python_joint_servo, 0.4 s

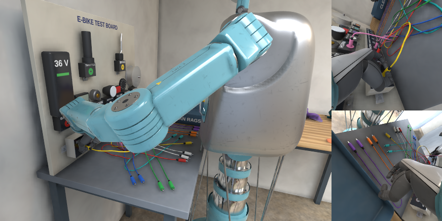R joints 96 73 -121 118 89 -47 -62, 357 -319 89, 18 -29 -94, -13 94 -31, 12, tips 17 28 106, 18 66 108, 6 43 74. L joints 52 45 -61 82 87 -46 -73, 545 213 64, 37 3 -93, -8 100 0, 1, tips 18 -35 106, 21 -57 107, 7 -45 62. Torso joints 336. Base. Camera 92 738 429, 26 -92 -30, -96 -29 4
right.servo_j([1.673, 1.281, -2.106, 2.053, 1.550, -0.815, -1.076])
right.gripper.move(0.012)
right.move_thumb(0.017, 0.028, 0.106)
right.move_index(0.018, 0.066, 0.108)
right.move_middle(0.006, 0.043, 0.074)
left.servo_j([0.902, 0.784, -1.060, 1.440, 1.516, -0.800, -1.280])
left.gripper.move(0.001)
left.move_thumb(0.018, -0.035, 0.106)
left.move_index(0.021, -0.057, 0.107)
left.move_middle(0.007, -0.045, 0.062)
torso.move(0.336)
base.move(0.000, 0.000, 0.000)

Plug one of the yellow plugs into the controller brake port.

right.servo_j([1.673, 1.279, -2.106, 2.053, 1.549, -0.815, -1.075])
right.gripper.move(0.013)
right.move_thumb(0.017, 0.027, 0.107)
right.move_middle(0.006, 0.044, 0.075)
left.servo_j([0.911, 0.782, -1.055, 1.431, 1.522, -0.808, -1.286])
left.gripper.move(0.000)
left.move_thumb(0.021, -0.054, 0.095)
left.move_index(0.023, -0.039, 0.093)
left.move_middle(0.007, -0.045, 0.063)
